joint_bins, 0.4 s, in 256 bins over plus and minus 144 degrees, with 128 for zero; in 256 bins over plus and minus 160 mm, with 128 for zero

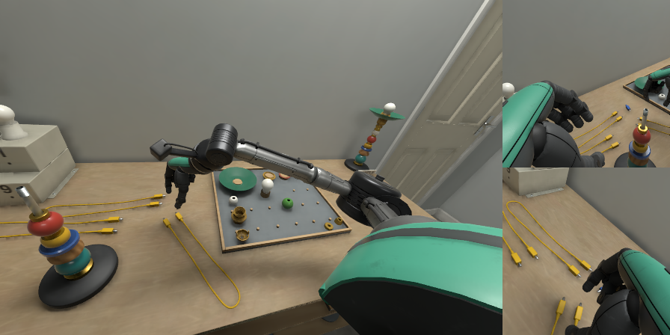R joints 63 62 -47 123 57 -70 59, 530 -166 135, 1 28 -96, 100 -1 0, 30, tips 15 13 124, 15 73 125, 6 43 73, -10 40 65, -21 39 59. L joints 75 47 -23 81 108 -87 -4, 563 209 326, -22 -58 -79, -73 63 -26, 39, tips 15 -20 124, 21 -74 125, 4 -74 125, -12 -75 122, -27 -77 109. Torso joints 166. Base. Head -41 24. Camera 171 -61 477, 58 -60 -55, -64 -76 15

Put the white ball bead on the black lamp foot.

120 140 130 124 136 141 118 78 128 129 128 128 128 128 128 128 128 128 128 128 127 128 128 128 128 128 128 128 128 128 104 128 128 128 128 128 128 128 128 128 128 128 128 128 128 128 128 128 128 128 128 128
